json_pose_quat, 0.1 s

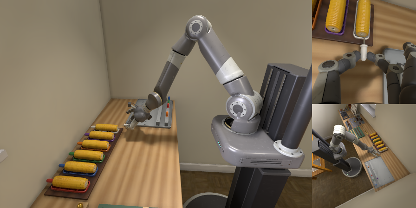R 620 -229 72, 64 -19 -74, -4 -98 21, 12, tips 0 -20 175, 30 98 175, 0 15 177, -30 98 175. Base. Camera 413 692 660, 4 -90 -43, -100 -4 1
{"arm": {"position": [0.620, -0.229, 0.072], "rotation": [0.108, 0.933, 0.016, 0.344], "gripper": 0.012, "thumb": [0.000, -0.020, 0.175], "index": [0.030, 0.098, 0.175], "middle": [0.000, 0.015, 0.177], "ring": [-0.030, 0.098, 0.175]}, "base": [0.000, 0.000, 0.000]}

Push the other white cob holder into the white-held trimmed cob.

{"arm": {"position": [0.626, -0.227, 0.049], "rotation": [0.100, 0.928, 0.003, 0.360], "gripper": 0.000, "thumb": [0.000, -0.012, 0.172], "middle": [0.000, 0.004, 0.173]}}
